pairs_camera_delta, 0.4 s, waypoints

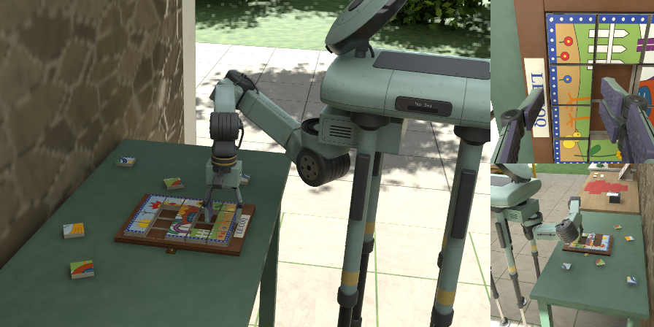R -57 133 1614, -2 91 41, -98 -9 15, 63. Base. Camera 1676, 2 -91 -41

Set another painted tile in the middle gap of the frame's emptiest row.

position x=+4 y=-86 z=+138 rotation rx=-0.1 ry=+1.1 rz=+0.5 grip=+1 | base forward=+0 left=+0 turn_left=+0.0
